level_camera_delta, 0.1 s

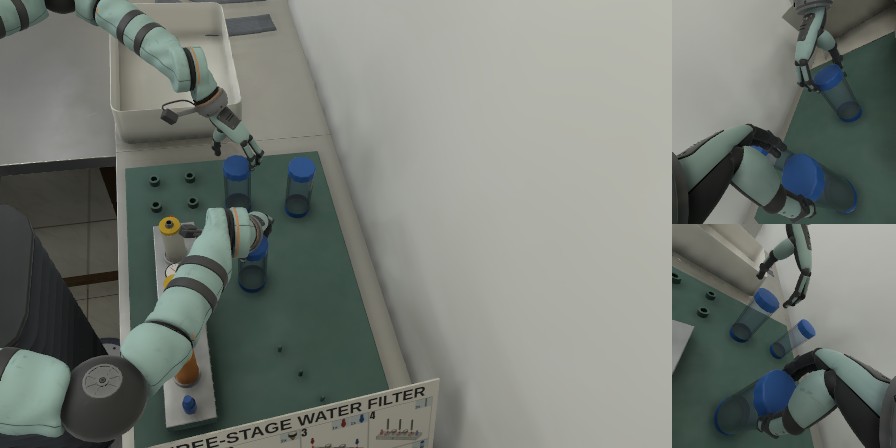R -43 835 522, 0 100 -1, 42 0 91, 50, tips 13 8 105, 18 71 106, 3 71 105. L -95 806 710, 0 100 0, -94 0 35, 66, tips 13 0 104, 18 -78 105, 4 -79 105. Base. Camera 985, 11 81 57, 99 -14 0

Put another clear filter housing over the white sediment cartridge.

R500490498500500500485t501522497i500486499m500491499 L500500500500500500501t500501500i500499500 B500500500
